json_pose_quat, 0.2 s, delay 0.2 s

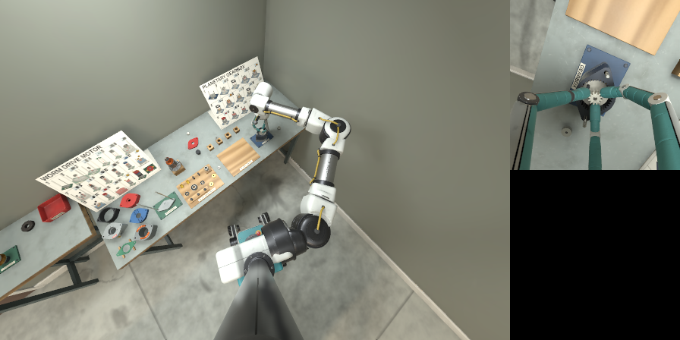R 655 -268 106, -2 -1 -100, 97 22 -2, 16, tips 0 -14 200, 13 7 199, -12 7 199. Base. Camera 87 -27 1013, 34 -12 -93, -33 -94 0
{"arm": {"position": [0.655, -0.268, 0.106], "rotation": [0.004, -0.623, -0.783, 0.010], "gripper": 0.016, "thumb": [0.000, -0.014, 0.200], "index": [0.013, 0.007, 0.199], "middle": [-0.012, 0.007, 0.199]}, "base": [0.000, 0.000, 0.000]}

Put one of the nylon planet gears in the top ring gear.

{"arm": {"position": [0.671, -0.260, 0.092], "rotation": [-0.001, -0.618, -0.786, 0.009], "gripper": 0.001, "thumb": [0.000, -0.010, 0.198], "index": [0.008, 0.004, 0.197], "middle": [-0.007, 0.004, 0.197]}}
